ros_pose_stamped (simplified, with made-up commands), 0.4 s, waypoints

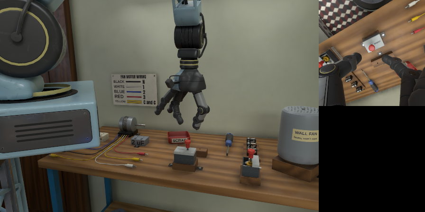R 472 221 176, -2 3 -100, -42 91 4, 48, tips 0 -37 176, 30 123 158, 0 35 178, -30 120 161. Base. Camera 170 -516 403, 26 94 -21, 96 -27 -3
pose: {position: {x: 0.4724, y: 0.2208, z: 0.1755}, orientation: {x: 0.217, y: -0.976, z: -0.018, w: 0.005}}
gripper: {position: 0.0480}
thumb: {thumb_x: 0.0000, thumb_y: -0.0367, thumb_z: 0.1758}
index: {index_x: 0.0303, index_y: 0.1230, index_z: 0.1582}
middle: {middle_x: 0.0000, middle_y: 0.0345, middle_z: 0.1781}
ring: {ring_x: -0.0303, ring_y: 0.1201, ring_z: 0.1612}
base: {forward: 0.0000, left: 0.0000, turn_left: 0.000}

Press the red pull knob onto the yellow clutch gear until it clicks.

pose: {position: {x: 0.4738, y: 0.2200, z: 0.2151}, orientation: {x: 0.217, y: -0.976, z: -0.018, w: 0.007}}
gripper: {position: 0.0497}
thumb: {thumb_x: 0.0000, thumb_y: -0.0369, thumb_z: 0.1754}
index: {index_x: 0.0303, index_y: 0.1244, index_z: 0.1576}
middle: {middle_x: 0.0000, middle_y: 0.0356, middle_z: 0.1779}
ring: {ring_x: -0.0303, ring_y: 0.1251, ring_z: 0.1572}
base: {forward: 0.0001, left: 0.0000, turn_left: 0.000}
